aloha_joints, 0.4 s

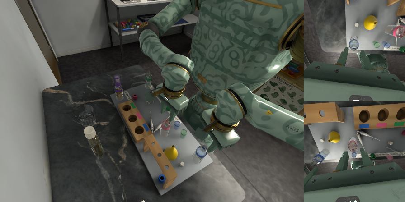R joints 74 -6 -81 83 107 -121 116, 403 99 149, -1 -1 -100, 19 -98 1, 36. L joints 65 65 -75 133 105 -108 91, 345 261 147, -1 0 -100, -17 -99 0, 36. Torso joints 322. Base. Camera 645 369 607, -35 -57 -74, -88 47 6
[1.135, 1.130, -1.303, 2.317, 1.834, -1.884, 1.589, 0.32, 1.292, -0.098, -1.414, 1.444, 1.868, -2.120, 2.020, 0.33, 0.322, 0.000, 0.000, 0.000]

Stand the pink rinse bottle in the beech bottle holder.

[1.134, 1.131, -1.302, 2.317, 1.833, -1.882, 1.587, 0.32, 1.286, -0.111, -1.411, 1.428, 1.848, -2.110, 2.006, 0.33, 0.322, 0.000, 0.000, 0.000]
